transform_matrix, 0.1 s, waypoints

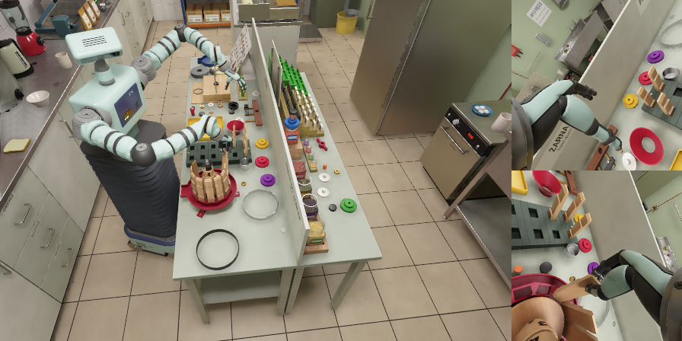R 554 -34 244, -3 -20 -98, 64 75 -17, 6, tips 13 29 104, 18 48 105, 3 48 105. L 493 345 343, 0 0 -100, -100 0 0, 81, tips 13 10 103, 18 -89 104, 3 -90 105. Base. Camera 937 -976 1221, -16 65 -74, 97 24 0
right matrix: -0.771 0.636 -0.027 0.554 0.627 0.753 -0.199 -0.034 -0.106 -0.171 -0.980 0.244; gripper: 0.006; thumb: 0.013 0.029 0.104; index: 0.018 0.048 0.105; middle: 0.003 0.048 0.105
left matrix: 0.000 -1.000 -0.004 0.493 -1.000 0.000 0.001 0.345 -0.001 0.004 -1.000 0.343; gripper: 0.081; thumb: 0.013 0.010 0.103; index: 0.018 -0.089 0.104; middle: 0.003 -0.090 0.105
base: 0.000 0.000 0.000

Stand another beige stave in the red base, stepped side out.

right matrix: -0.788 0.616 -0.006 0.554 0.606 0.773 -0.188 -0.039 -0.111 -0.152 -0.982 0.234; gripper: 0.000; thumb: 0.015 0.042 0.100; index: 0.018 0.040 0.102; middle: 0.004 0.043 0.103
left matrix: 0.000 -1.000 0.000 0.493 -1.000 0.000 -0.001 0.345 0.001 0.000 -1.000 0.343
